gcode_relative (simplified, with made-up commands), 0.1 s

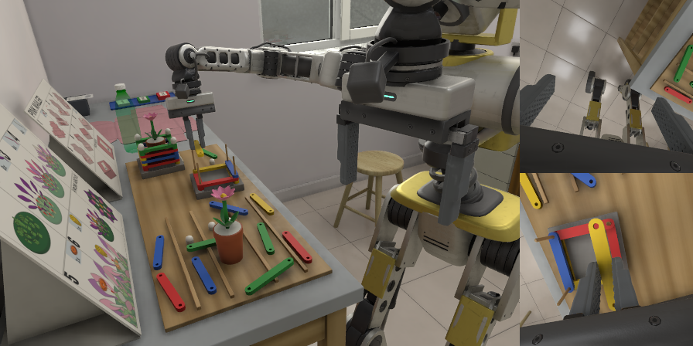R 359 -466 1019, 7 19 -98, 93 -37 0, 14. L 447 140 1152, 0 0 -100, 0 -100 0, 110. Base. Camera 770 339 1355, -54 -72 -43, -78 62 -7

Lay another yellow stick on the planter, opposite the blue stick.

T1 G91 G1 X4.0 Y-1.5 Z-3.0 A0.0 B0.0 C0.0 S10.5
